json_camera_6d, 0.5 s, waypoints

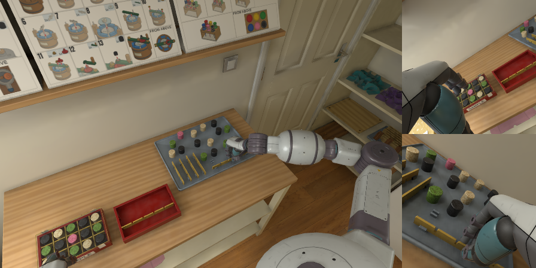R 163 118 1210, -1 66 75, -48 -67 57, 1, tips 21 47 154, 34 68 155, 10 68 155. L -318 386 577, 0 65 76, 48 66 -57, 119, tips 21 14 152, 30 -130 154, 6 -130 154. Base. Camera 1024, 1 -66 -75
{"right": {"position": [0.163, 0.118, 1.210], "rotation": [-0.879, 0.352, -0.322, -0.477, -0.666, 0.574], "gripper": 0.001, "thumb": [0.021, 0.047, 0.154], "index": [0.034, 0.068, 0.155], "middle": [0.010, 0.068, 0.155]}, "left": {"position": [-0.318, 0.386, 0.577], "rotation": [0.878, -0.360, 0.315, 0.478, 0.665, -0.574], "gripper": 0.119, "thumb": [0.021, 0.014, 0.152], "index": [0.030, -0.130, 0.154], "middle": [0.006, -0.130, 0.154]}, "base": [0.000, 0.000, 0.000]}

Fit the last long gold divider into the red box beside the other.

{"right": {"position": [0.152, 0.091, 1.167], "rotation": [-0.879, 0.352, -0.322, -0.477, -0.665, 0.574], "gripper": 0.000, "thumb": [0.023, 0.065, 0.147], "index": [0.032, 0.060, 0.152], "middle": [0.008, 0.061, 0.150]}, "left": {"position": [-0.318, 0.386, 0.577], "rotation": [0.878, -0.360, 0.315, 0.478, 0.665, -0.574], "gripper": 0.119, "thumb": [0.021, 0.014, 0.152], "index": [0.030, -0.130, 0.154], "middle": [0.006, -0.130, 0.154]}, "base": [0.000, 0.000, 0.000]}
